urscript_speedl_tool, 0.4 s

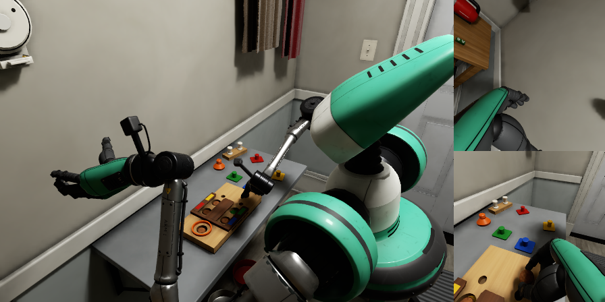R 66 698 896, -43 85 29, 55 -1 83, 12, tips 15 27 125, 15 64 126, 7 45 63, -10 42 56, -22 42 51. L -302 315 523, -66 4 75, 70 -35 63, 96, tips 15 12 123, 21 -106 124, 4 -106 125, -13 -107 122, -28 -104 102. Base. Camera 771, -1 50 87, 100 1 0

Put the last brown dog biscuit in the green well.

speedl(in_tool([-0.008, -0.150, 0.048, 0.16, 0.00, -0.26]), a=5) # right
rq_move(255) # right
set_thumb([0.000, 0.000, 0.000]) # right
set_index([0.000, 0.000, 0.000]) # right
set_middle([0.000, 0.000, 0.000]) # right
set_ring([0.000, 0.000, 0.000]) # right
set_little([0.000, 0.000, 0.000]) # right
speedl(in_tool([0.000, 0.000, 0.000, 0.00, 0.00, 0.00]), a=5) # left
rq_move(0) # left
set_thumb([0.000, 0.000, 0.000]) # left
set_index([0.000, 0.000, 0.000]) # left
set_middle([0.000, 0.000, 0.000]) # left
set_ring([0.000, 0.000, 0.000]) # left
set_little([0.000, 0.000, 0.000]) # left
set_base([0.000, 0.000, 0.000])
